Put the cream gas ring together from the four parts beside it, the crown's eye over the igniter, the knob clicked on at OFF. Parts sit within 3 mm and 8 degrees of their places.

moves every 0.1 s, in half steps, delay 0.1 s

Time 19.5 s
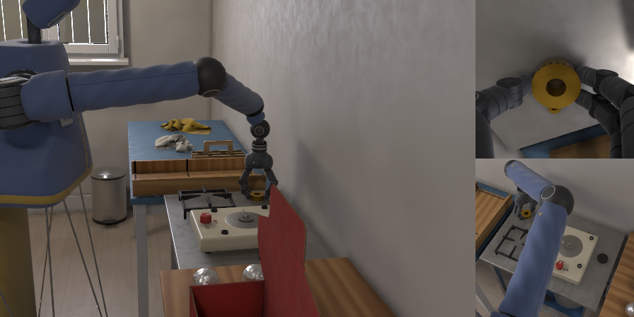C517 R523687748500600500403500525047t500464676i515533678m485534678e476558658

Rt500523493i500482495m500482495
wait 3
R498484498
R496470496
R494458480
R493452460500498500500
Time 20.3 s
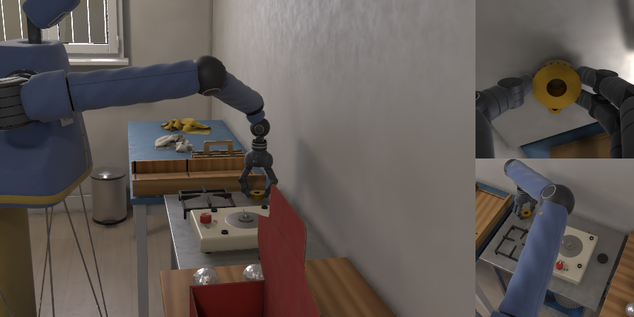C517 R522683748500600500403500525045t500465676i515532678m485534678e476555655

R491450434500494500500
R487454418500492500500
R485456406500488502500e513454404
R483460402500484502500e509454404
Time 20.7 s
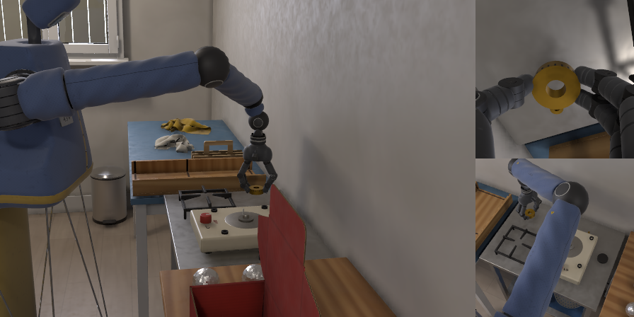C517 R521674734501600500402501521045t500465676i515531678m485534678e479545638

R486464398500484502500e505456402
R484468398500482502500
R484470396500482502500
R484472398498482502500
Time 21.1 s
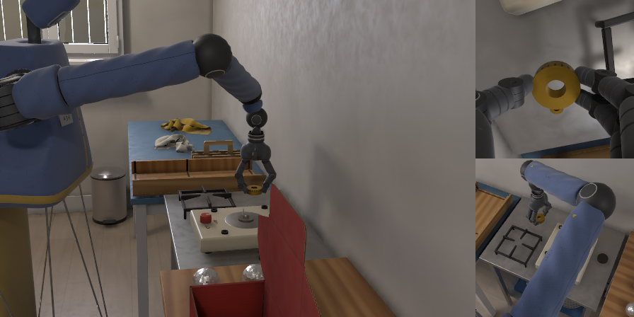C517 R518667712501600501400501508045t500465676i515531678m485534678e479536616

R484474398498482502500
R484476398498482502500e485466410
R484480398500482500500e483470412
R484482398500482500500e481476412
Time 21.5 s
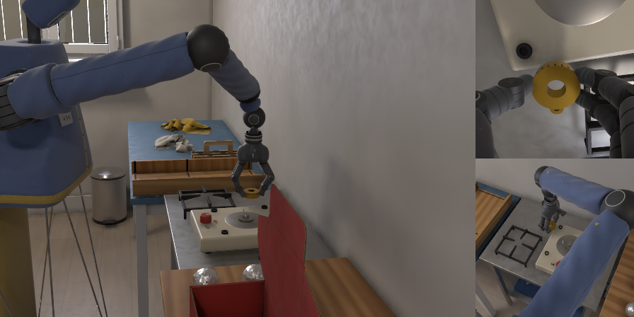C517 R514663688501600500400501493045t500465676i515531678m485534678e476528596

R483486402498484502500e481482416
R485490408498484502500e479484424
R487496422498486502500e481488434
R489500438500488500500e485496448
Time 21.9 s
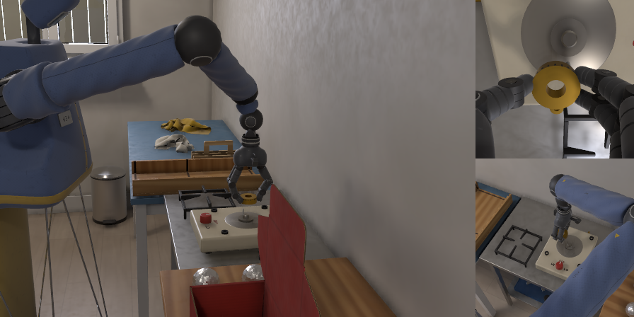C517 R512661670500600500401500483045t500465676i515531678m485534678e472524579

R493504458500492500500
R494506472498496500500
R496504488498498502500
hold
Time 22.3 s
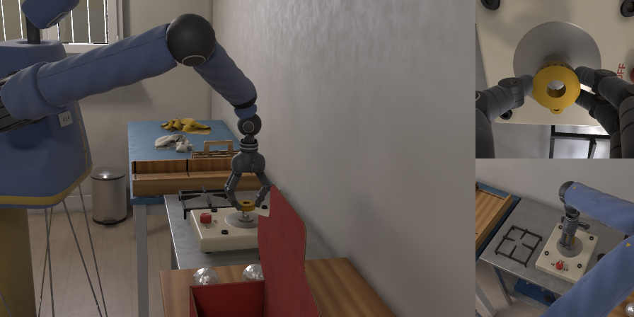C517 R510663661500600500403500478045t500465676i515531678m485534678e470524573

hold
hold
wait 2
R498496504
hold
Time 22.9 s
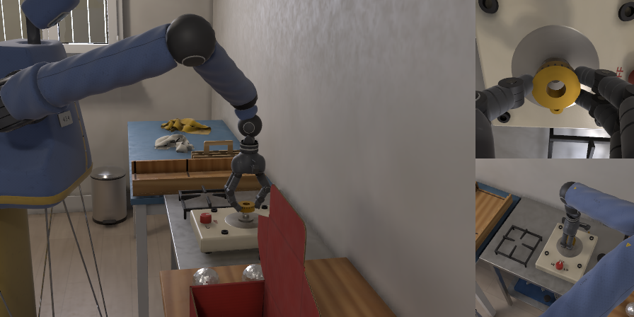C517 R510663661499600500403500478045t500465676i515531678m485534678e470524574

R498496504
hold
hold
R498500502502504500500
R498502500502510500500
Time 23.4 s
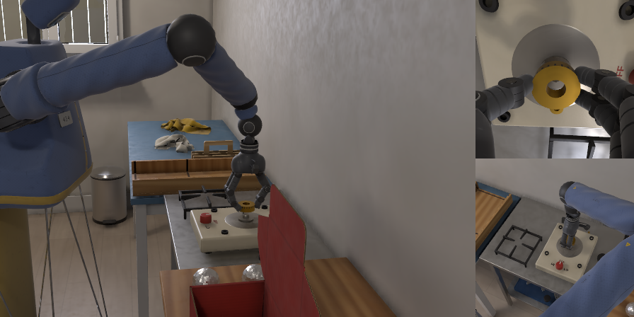C517 R510663661499600500402500478045t500465676i515531678m485534678e470525573

R498506498502512500500
R498508500502510500500
R498512502
R498514502500502500500
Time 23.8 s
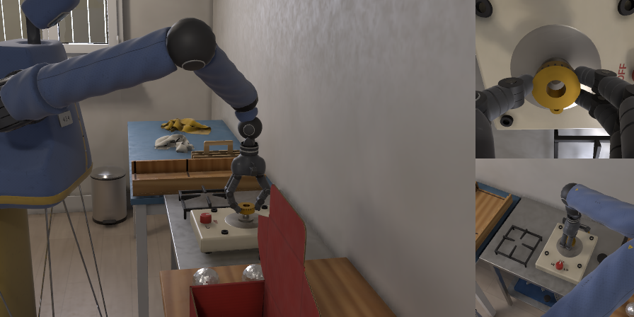C517 R510665661499600502401500485045t500465676i515531678m485534678e471527571

R498514502
R498512502
R498510502
R498508502
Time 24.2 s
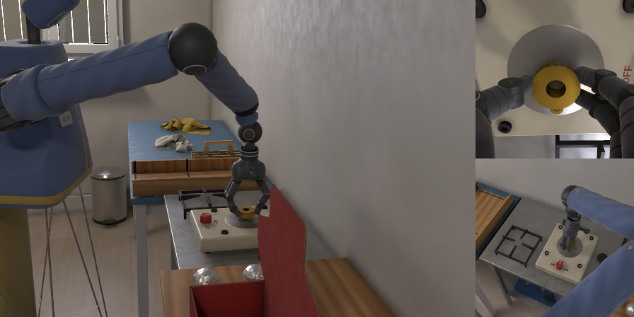C517 R510668661499600502401499486045t500465676i515531678m485534678e472530572

R498506502
R498502502
hold
R498498502
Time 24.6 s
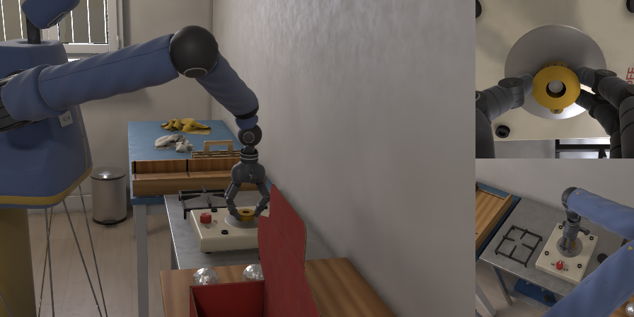C517 R510670661499600502401499485046t500464676i515532678m485534678e472531572

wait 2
Rt500511497i500492498m500491498
Rt500500501i500499500m500499500
R498496502t500498500i500501500m500501500
R498494502t500498500i500503500m500503500
R498486502t500497499i500504500m500504500
R500474502t500493500i500510500m500508500
R502458494t500488500i500513500m500511500e490476494
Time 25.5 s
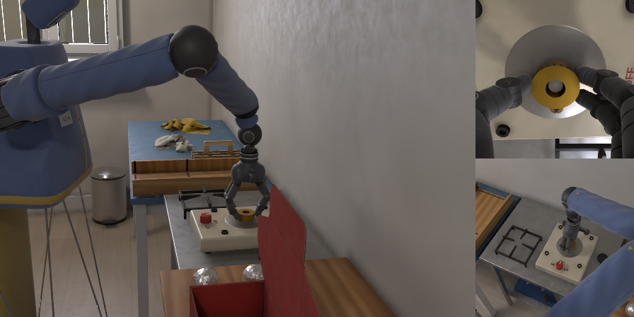C517 R510668661499600502401500485052t500461676i515535678m485537678e472529571

R504450482t500491500e484468486
R515460454e480476468
R525476428
R533494410
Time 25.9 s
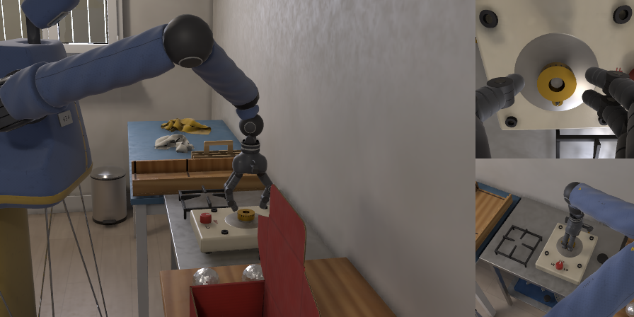C517 R513660654500600502401500485073t500451676i515546678m485547678e467524565

R535508407498500500500
R535522407e487514456
R533530413
R529542420e495548452
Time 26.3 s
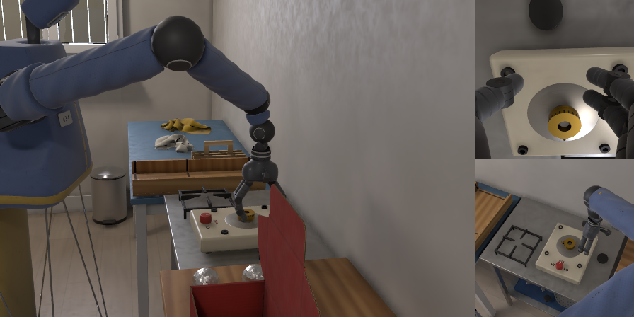C517 R521663634499600501401499485073t500451676i515547678m485547678e464526554

R525548432498500498500e501568452
R517552448
R513546464
R506536482
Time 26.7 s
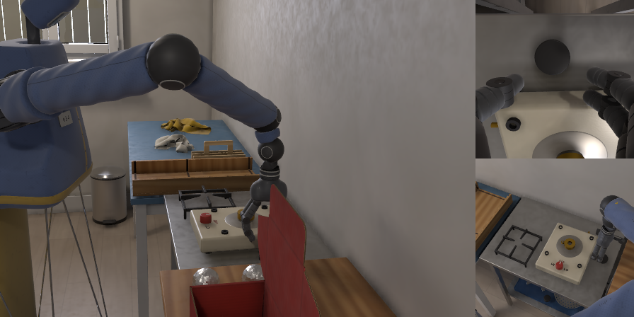C517 R526674621499600501401500485073t500451676i515547678m485547678e464537546

R502524494
hold
R498502500
hold
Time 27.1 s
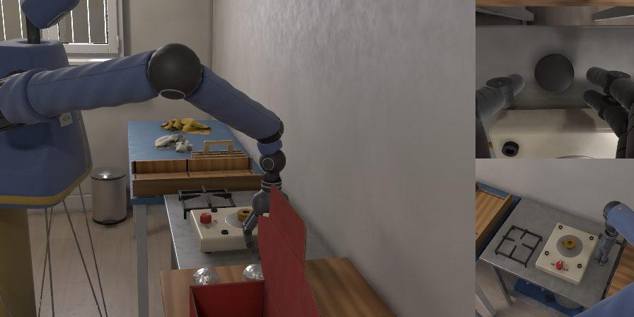C517 R527678619500600501401500485073t500451676i515547678m485547678e464539546

hold
R498504502t500503500i500497500m500497500
R498512502498500500500t500507500i500495500m500494500
R500520502t500503500i500498500m500497500
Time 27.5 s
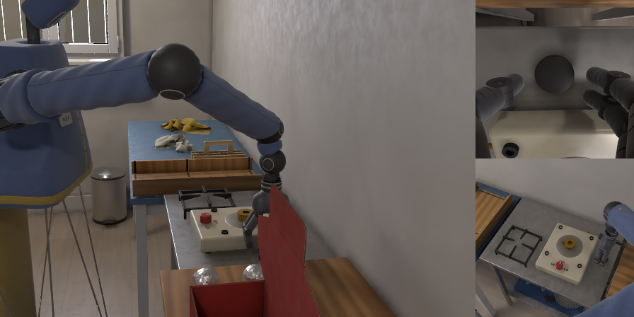C517 R527679619500600501401500485071t500452676i515546678m485546678e465540546

R500524502t500509499i500493500m500493499
R498524502t500499500i500501500m500501500
R498518502m500501500
R498514502i500503500
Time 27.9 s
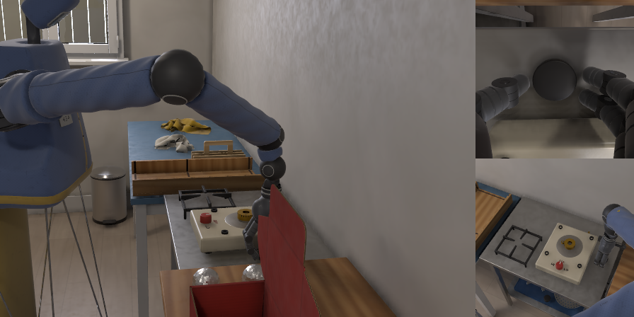C517 R527685619500600500401500485061t500458676i515542678m485542678e466543547

R498508502
hold
R500498502t500499500
hold
hold
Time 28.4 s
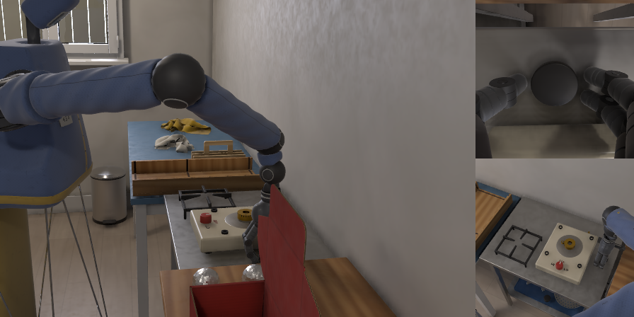C517 R527687619500600500401500485067t500455676i515544678m485544678e466544547

Rt500504500i500496500m500496500
Rt500505500i500495500m500495500
hold
Rt500505500i500495500m500495500
Rt500505500i500495500m500495500
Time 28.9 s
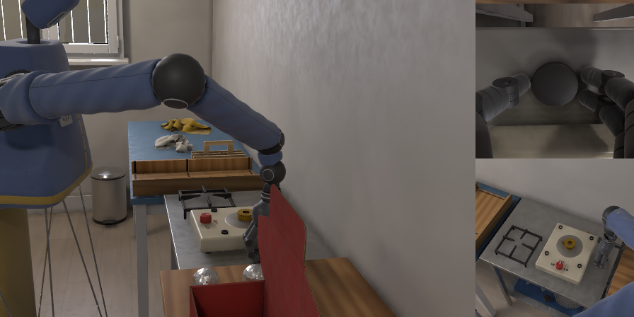C517 R527687619500600500401500485058t500460676i515539678m485541678e466544547

Rt500505500m500495500
Rt500499500i500495500m500495500
Ri500501500m500495500
Rt500503500i500499500m500499500
Rt500511498i500495499m500496499
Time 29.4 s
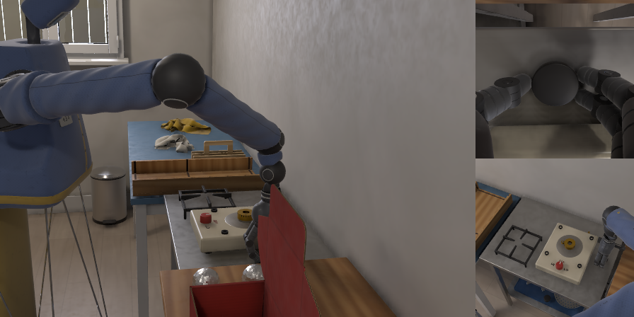C517 R527687619500600500401500485053t500461677i515536678m485536678e466544547

Rt500517496i500490498m500492498
Rt500516496i500489498m500490498
Ri500488498m500488498
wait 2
R498486502
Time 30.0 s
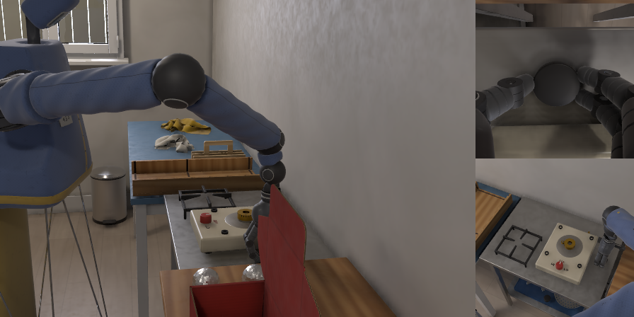C517 R527687619500600500401500485049t500465676i515535678m485536678e466544547

R498472504
R498452506
R494438512e492466502
R488426528e492458508
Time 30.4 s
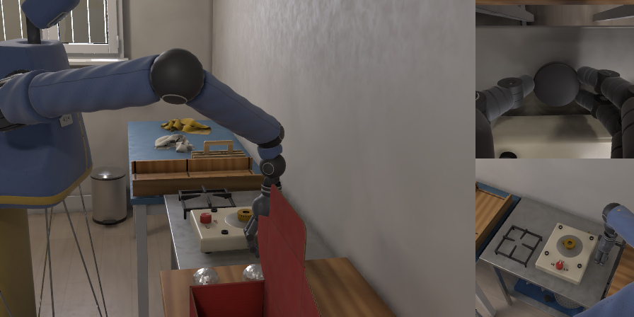C517 R527679620500600500401500485049t500465676i515535678m485536678e465539547

R481420546500500500500e496456518
R475426566e502462528
R469438580e509470540
R465456589e515480546
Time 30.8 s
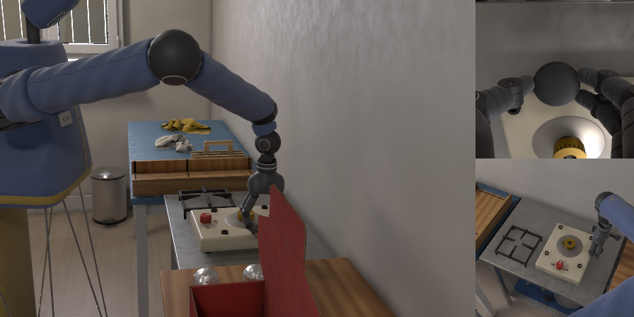C517 R522664632500600500401500486049t500465676i515535678m485536678e464530552

R463468595e519488552
R463482593e521496552
R463490589e523504554
R469498576e521508548
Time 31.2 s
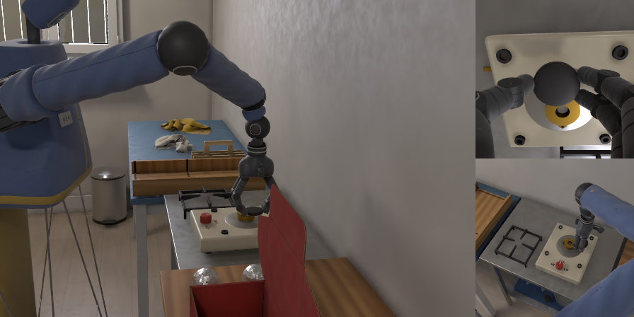C517 R514660651500600500401500486049t500465676i515535678m485536678e468528563

R475502562e517510540
R481504544e514510528
R486504530
R492500516
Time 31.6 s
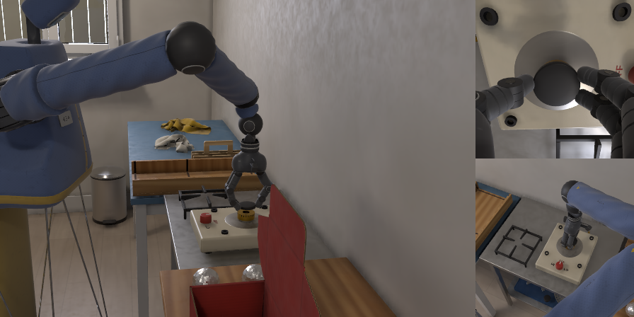C517 R511662660500600500401500486049t500465676i515535678m485536678e471529570

hold
hold
hold
R500500502
R500504502
